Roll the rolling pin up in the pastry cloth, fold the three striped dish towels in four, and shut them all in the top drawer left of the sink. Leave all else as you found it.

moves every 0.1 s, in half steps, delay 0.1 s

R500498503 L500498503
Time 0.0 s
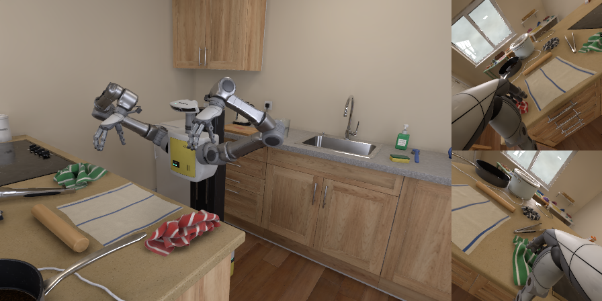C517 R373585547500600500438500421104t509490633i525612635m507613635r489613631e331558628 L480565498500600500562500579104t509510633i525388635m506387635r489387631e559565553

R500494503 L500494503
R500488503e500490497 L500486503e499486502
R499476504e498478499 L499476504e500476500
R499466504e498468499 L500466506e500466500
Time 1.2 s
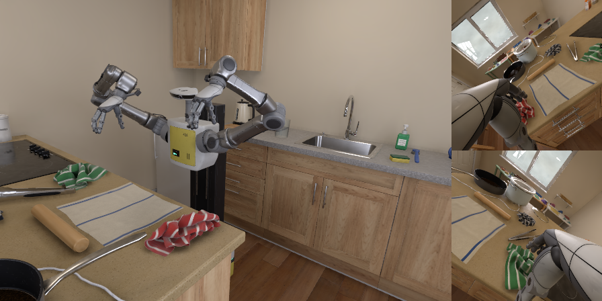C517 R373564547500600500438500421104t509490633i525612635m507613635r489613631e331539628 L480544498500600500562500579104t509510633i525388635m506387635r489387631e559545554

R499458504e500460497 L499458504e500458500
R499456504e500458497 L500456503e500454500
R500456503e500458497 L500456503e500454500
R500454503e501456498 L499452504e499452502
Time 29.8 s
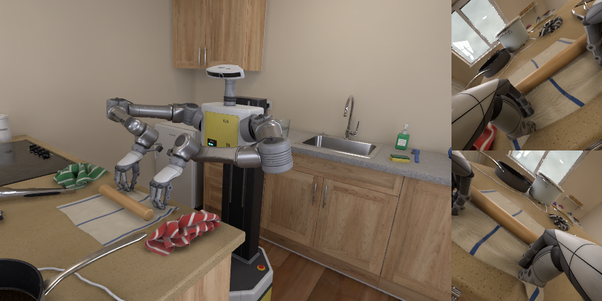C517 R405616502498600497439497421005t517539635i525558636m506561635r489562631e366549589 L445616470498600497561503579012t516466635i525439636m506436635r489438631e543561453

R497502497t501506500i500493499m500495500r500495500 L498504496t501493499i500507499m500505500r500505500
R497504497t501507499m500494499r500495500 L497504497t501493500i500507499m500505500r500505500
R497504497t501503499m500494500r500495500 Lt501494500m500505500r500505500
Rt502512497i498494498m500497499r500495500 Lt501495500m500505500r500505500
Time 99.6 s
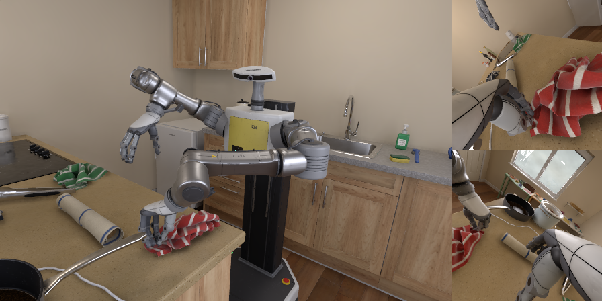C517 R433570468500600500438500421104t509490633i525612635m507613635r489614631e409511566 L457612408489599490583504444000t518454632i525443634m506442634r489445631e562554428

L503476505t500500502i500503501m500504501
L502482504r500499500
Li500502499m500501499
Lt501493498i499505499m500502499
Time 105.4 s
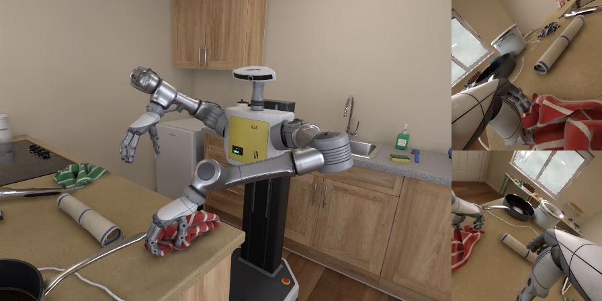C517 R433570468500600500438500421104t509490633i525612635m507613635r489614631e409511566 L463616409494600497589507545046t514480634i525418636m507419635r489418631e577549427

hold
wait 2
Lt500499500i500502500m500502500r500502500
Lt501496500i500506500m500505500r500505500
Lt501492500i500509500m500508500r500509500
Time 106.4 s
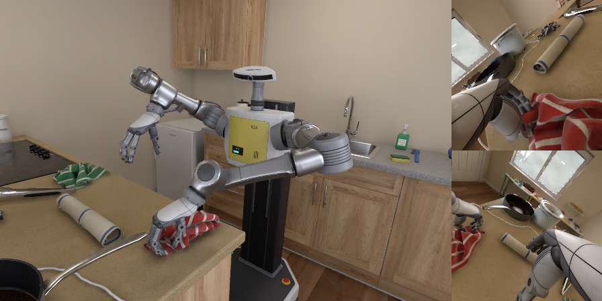C517 R433570468500600500438500421104t509490633i525612635m507613635r489614631e409511566 L463616409494600497589507545023t515469634i525430636m507429635r489429631e576549427

Lt500498499m500501499r500504500
Lt501491498i500504499m500502499r500506500
Lt501487497i499507498m500503499
Lt501487496i499507497m500504499
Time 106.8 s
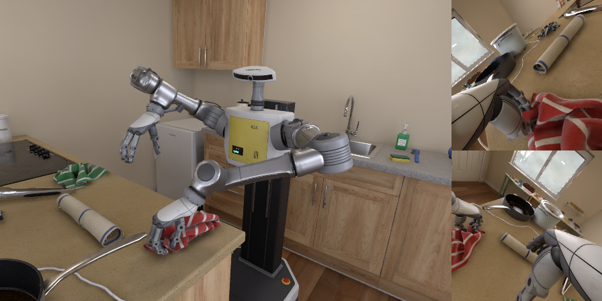C517 R433570468500600500438500421104t509490633i525612635m507613635r489614631e409511566 L463616409494600497589507545013t516463633i525435635m507432634r489435632e576549427

Lt500492497i499505498r500502500
Lt499498500i500501500m500501500
Lt499501501i500500501
Lt499503501i500499501m500499501r500501500
Lt499503501m500500501r500502500
Lt499503501
Lt499499500i500501500m500501500
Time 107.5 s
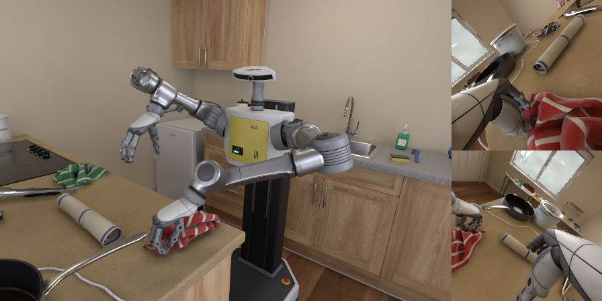C517 R433570468500600500438500421104t509490633i525612635m507613635r489614631e409511566 L463616409494600497589507545006t517459633i524438635m507435635r489440632e576549427

Lt500493498i500504499m500503499
Lt501490497i500506498m500504499r500501500
Lt500491497
Lt500492497i499505498r500501500
Lt500492497i499506498m500502499r500501500
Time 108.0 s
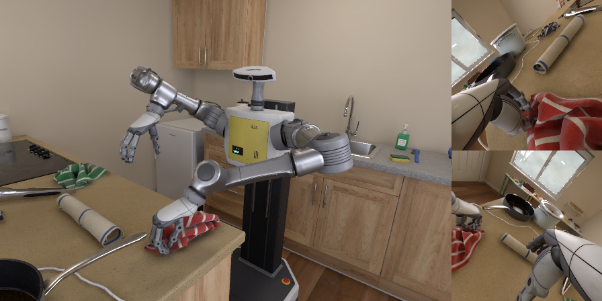C517 R433570468500600500438500421104t509490633i525612635m507613635r489614631e409511566 L463616409494600497589507545001t518456632i524440634m507438634r489441632e576549427

Lt500492497
R500498503 L500494503t500492497
R498498506 L502486504t500492497
R493500508 L503480508t500492497
R492500509 L503476508t500492497
R492498509 L503472508t500492497
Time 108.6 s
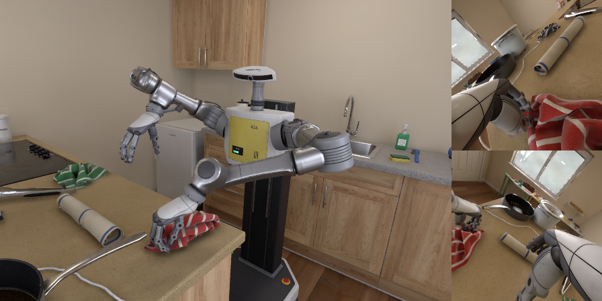C517 R432570469500600500438500421104t509490633i525612635m507613635r489614631e408511567 L463614409494600497589507545001t518456632i525440634m507439634r489442632e577548427

R493498508 L505470510t500492497
R495498509 L504468511t500492497
R494498510 L504466511t500492497
R491498511 L502464513t500492497
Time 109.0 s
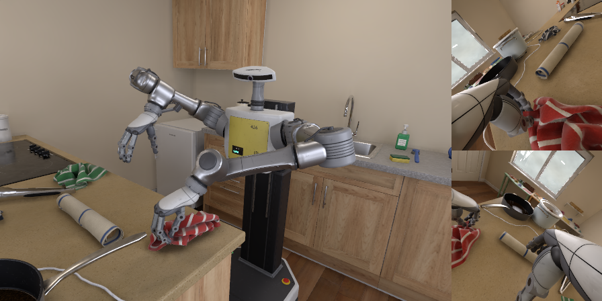C517 R430570470500600500438500421104t509490633i525612635m507613635r489614631e407511569 L464608411494600497589507545000t518456632i525440634m507439634r489442632e578545428

R488500511 L502460513500498500500t500492497
R490498512 L504456514500496500500t500492497
R488498514 L503452515t500492497e498468506
R490498515 L503448518500496500500t500492497
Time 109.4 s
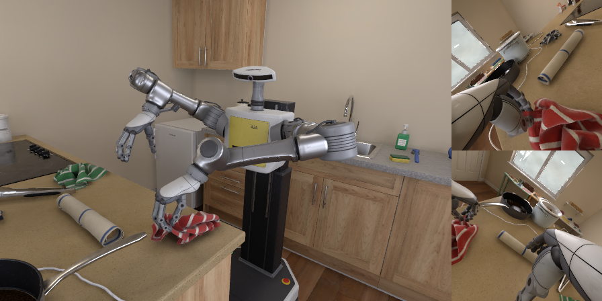C517 R428570472500600500438500421104t509490633i525612635m507613635r489614631e406512572 L464600413494600497588507546000t518456632i525440634m507439634r489442632e579540428

R488498516 L504446520t500492497
R487498515 L503444518500498500500t500492497
R487498515 L501440520500498500500t500492497
R488498516 L501436520500496500500t500492497
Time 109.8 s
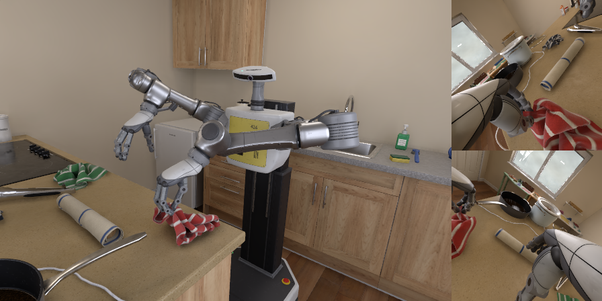C517 R425570475500600500438500421104t509490633i525612635m507613635r489614631e405512575 L465589417493600497587507548000t518456632i525440634m507439634r489442632e580533430

R487498518 L503436521t500492497
R487498518 L502438523500496497500t500492497
R487500518 L500436521t500492497e490462512
R487500515 L500438521500498500500t500492497e491462513
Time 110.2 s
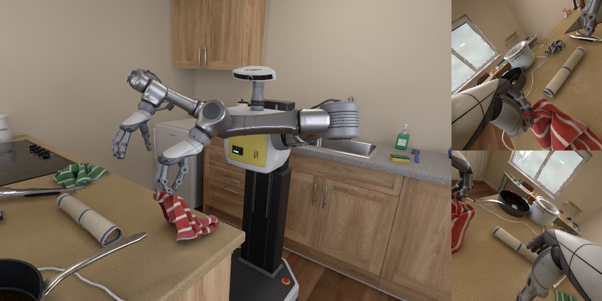C517 R422570478500600500438500421104t509490633i525612635m507613635r489614631e404513579 L465576421494600496586507551000t518456632i525440634m507439634r489442632e580527432

R488498514 L500438521500498500500t500492497
R490498515 L499440520500496500500t500492497
R491498513 L498440517500496500500t500492497
R491498513 L498442517500496500500t500492497
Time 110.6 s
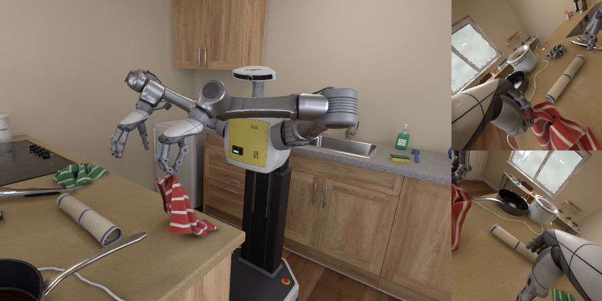C517 R419570481500600500438500421104t509490633i525612635m507613635r489614631e403514583 L465563425494600496585507552000t518456632i525440634m507439634r489442632e579519435

R491498513 L497444519500494500500t500492497
R490498512 L497444519499494502500t500492497
R491498511 L497442519499496502500t500492497
R492498512 L496444517500496500500t500492497e484470515
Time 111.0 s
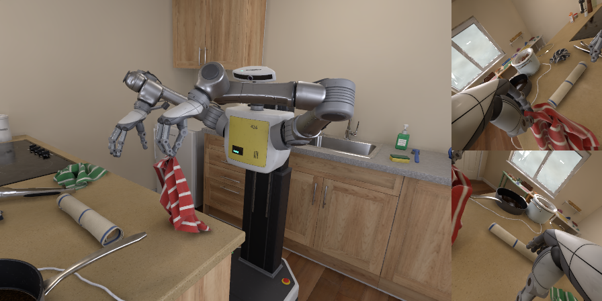C517 R417570483500600500438500421104t509490633i525612635m507613635r489614631e402515586 L464551428494600496583508556000t518456632i525440634m507439634r489442632e578514437

R492498512 L496444517500494500500t500492497
R490498512 L496442520497494500500t500492497
R491498511 L494444519497494500500t500492497
R492498512 L494444519499494502500t500492497
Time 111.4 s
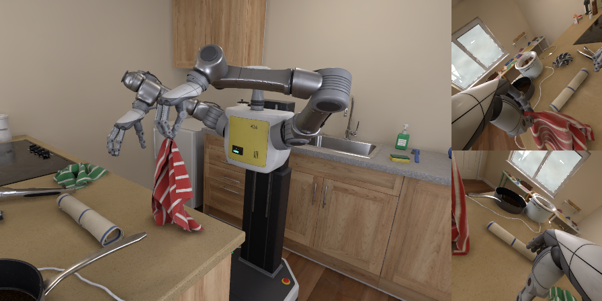C517 R415570486500600500438500421104t509490633i525612635m507613635r489614631e402515589 L462539432493600495581508559000t518456632i525440634m507439634r489442632e575507441

R494498510 L494444519499494502500t500492497
R494498510 L496444517499494502500t500492497
R492498509 L493442518t500492497
R492498509 L491444519500496500500t500492497e476472522
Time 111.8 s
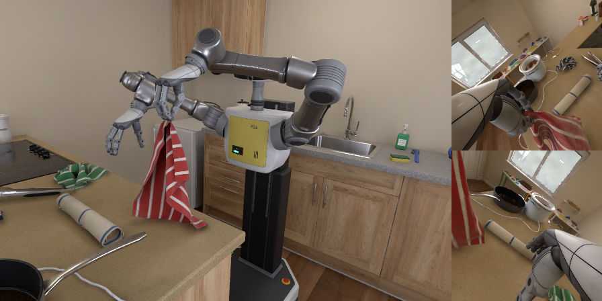C517 R413570488500600500438500421104t509490633i525612635m507613635r489614631e401516592 L461527435493600494578509562000t518456632i525440634m507439634r489442632e571502444

R492498509 L491444519499494502500t500492497e476470524
R494498510 L493444518499494502500t500492497
R494498510 L493444518499494502500t500492497
R496498507 L493454515t500492497
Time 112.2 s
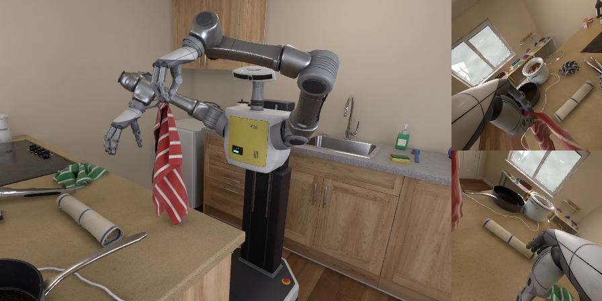C517 R410570490500600500438500421104t509490633i525612635m507613635r489614631e401516594 L458516439492600494575510565000t518456632i525440634m507439634r489442632e567496449

L498476509499498502500t500492498
Lt500492498
Lt500492497r500501500
Lt500492497i499507498m500502500
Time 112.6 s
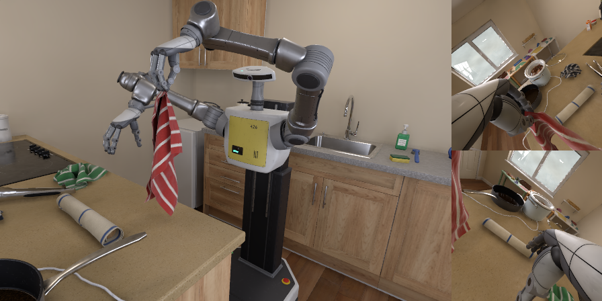C517 R409570490500600500438500421104t509490633i525612635m507613635r489614631e401517595 L457510441492599493574511566000t518455633i525439635m507439634r489442632e565493452

Lt500492497
L503498503t500492497
R503498500 L504498501t500491497m499502499r500501500
Lt500491497
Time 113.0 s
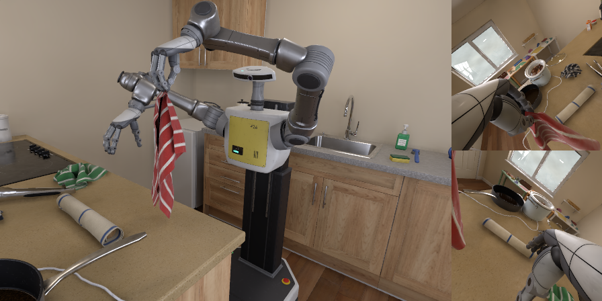C517 R410570490500600500438500421104t509490633i525612635m507613635r489614631e401517595 L457510441492599493574511566000t518456633i525440635m507439634r489443632e565493451

Lt500491497
Lt500491497
Lt500491497
Lt500491497i499507498m500502500
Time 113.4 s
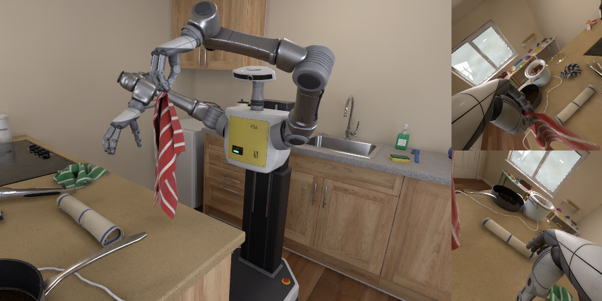C517 R410570490500600500438500421104t509490633i525612635m507613635r489614631e401517595 L457510441492599493574511566000t518455633i525440635m506439634r489444632e565493451

Lt500491497
Lt500490496i498508497m500503499
Lt501490496r500501500
Lt501490496
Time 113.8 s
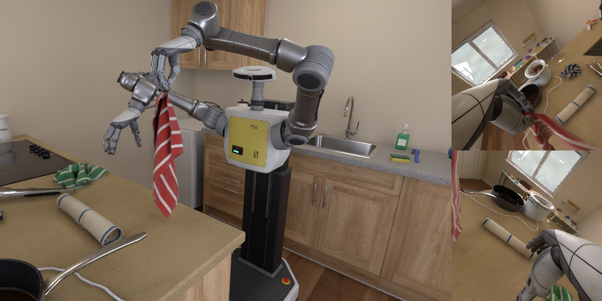C517 R410570490500600500438500421104t509490633i525612635m507613635r489614631e401517595 L457510441492599493574511566000t518456633i525440635m506440635r489444632e565493451

Lt501490496
Lt501490496
Lt501490496
Lt501490496
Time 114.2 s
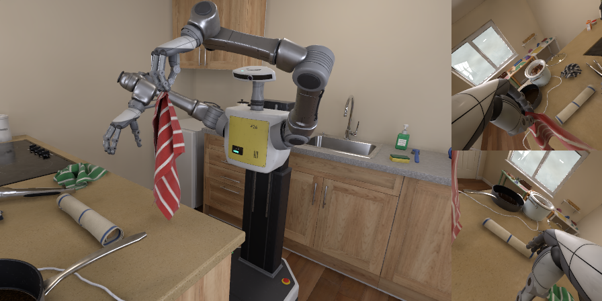C517 R410570490500600500438500421104t509490633i525612635m507613635r489614631e401517595 L457510441492599493574511566000t518456633i524440635m506440634r489444632e565493451

Lt501490496
Lt501490496
Lt501490496
Lt501490496
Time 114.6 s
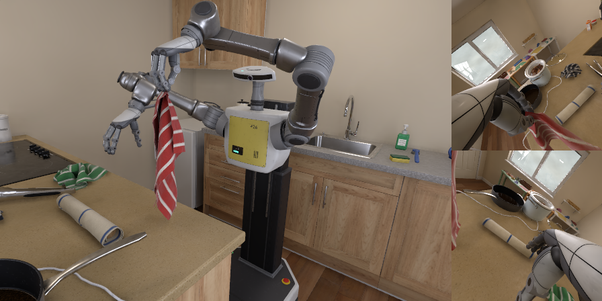C517 R410570490500600500438500421104t509490633i525612635m507613635r489614631e401517595 L457510441492599493574511566000t518456633i524440635m506440634r489444632e565493451

Lt501490496
Lt501490496
Lt501490496
Lt501490496
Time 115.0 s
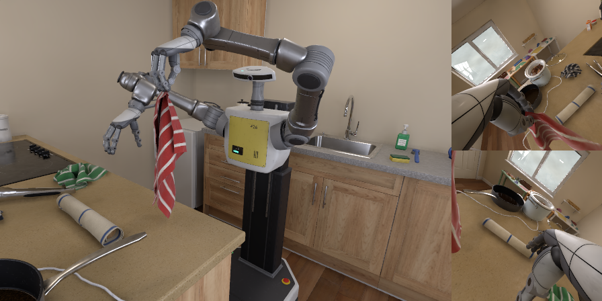C517 R410570490500600500438500421104t509490633i525612635m507613635r489614631e401517595 L457510441492599493574511566000t518456633i524440635m506440634r489444632e565493451

Lt501490496
Lt501490497
Lt501489497
Lt501489496
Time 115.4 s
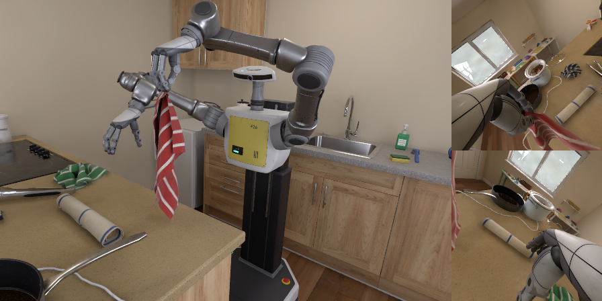C517 R410570490500600500438500421104t509490633i525612635m507613635r489614631e401517595 L457510441492599493574511566000t518456633i524440635m506440634r489444632e565493451

Lt501490496
Lt501490496
Lt501490496
Lt501490496
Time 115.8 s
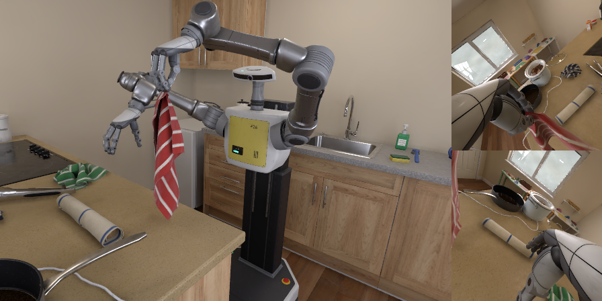C517 R410570490500600500438500421104t509490633i525612635m507613635r489614631e401517595 L457510441492599493574511566000t518455633i524440635m506440634r489444632e565493451

Lt501490496
Lt501490496
Lt501490496
Lt501490496
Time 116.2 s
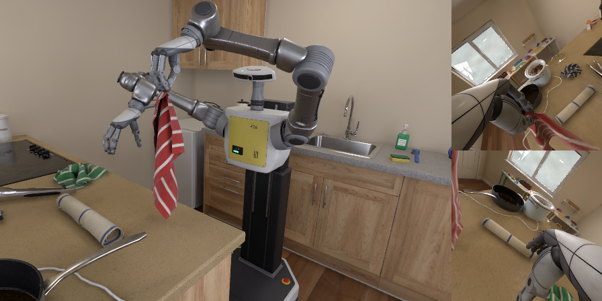C517 R410570490500600500438500421104t509490633i525612635m507613635r489614631e401517595 L457510441492599493574511566000t518455633i524440635m506440634r489444632e565493451

Lt501490496
Lt501490496
Lt501490496
Lt501490496
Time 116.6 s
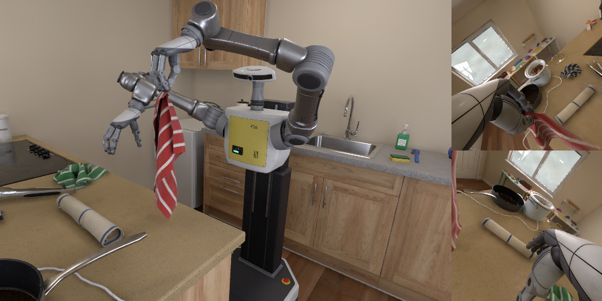C517 R410570490500600500438500421104t509490633i525612635m507613635r489614631e401517595 L457510441492599493574511566000t518455633i524440635m506440634r489444632e565493451

Lt501490496
Lt501490496
Lt501490496
Lt501490496
